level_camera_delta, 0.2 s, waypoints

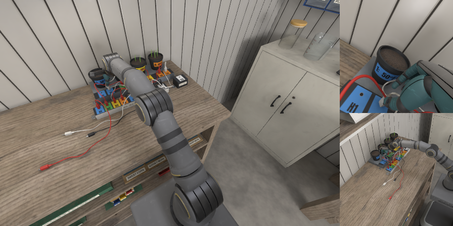R -325 479 634, -26 96 0, -38 -11 92, 11, tips 12 23 104, 13 56 105, 5 37 63. Base. Head -30 49. Camera 570, 0 75 66, 100 0 0

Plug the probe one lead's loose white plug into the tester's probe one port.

R492493508500541500501t500500500i500500500m500500500 B500501500 E502500
